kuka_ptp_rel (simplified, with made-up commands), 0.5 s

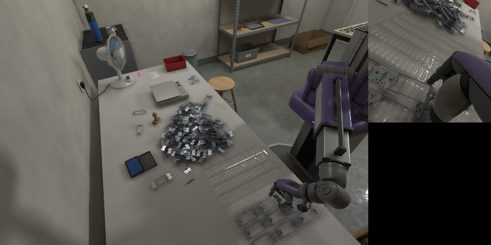R joints -51 82 120 -36 -99 134, 504 362 31, 22 3 -98, 18 -98 1, 17, tips 15 20 122, 15 72 123, 7 33 77, -8 30 70, -18 31 63. Torso joints 554. Base. Camera 891 629 819, -12 -73 -68, -97 24 -9

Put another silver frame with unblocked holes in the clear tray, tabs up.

PTP_REL {A1 1.01, A2 2.18, A3 -2.2, A4 0.34, A5 -1.42, A6 -1.74}
GRIP(25.8)
SET_thumb({thumb_x -0.1, thumb_y -5.7, thumb_z 0.2})
SET_index({index_x 0.0, index_y 6.9, index_z 0.1})
SET_middle({middle_x 0.0, middle_y 2.0, middle_z 7.0})
SET_ring({ring_x 0.2, ring_y 1.0, ring_z 3.7})
SET_little({little_x -1.1, little_y 0.6, little_z 1.3})
